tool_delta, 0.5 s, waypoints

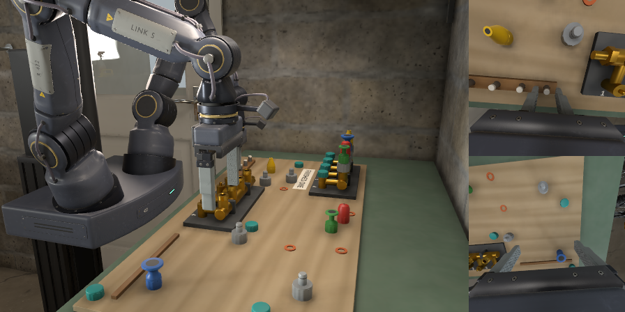R -28 251 669, 0 100 0, -32 0 -95, 110. L -7 398 1261, 0 100 0, -32 0 -95, 34. Base. Camera 447, -1 27 96, 100 3 0

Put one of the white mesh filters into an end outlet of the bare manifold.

R500500500500500501500 L500500505500500501475 B500501500
